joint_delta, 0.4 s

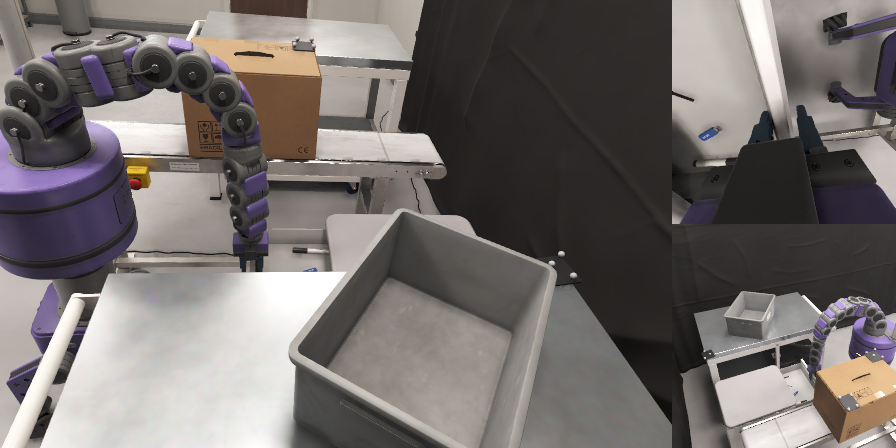R joints 22 25 -14 24 58 3 41, 480 -79 68, 1 0 -100, -100 7 -1, 36. Torso joints 27. Base. Camera 461 -1008 1000, 20 75 -63, 98 -18 10

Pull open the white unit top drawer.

R393498624515552478310499 B500500500
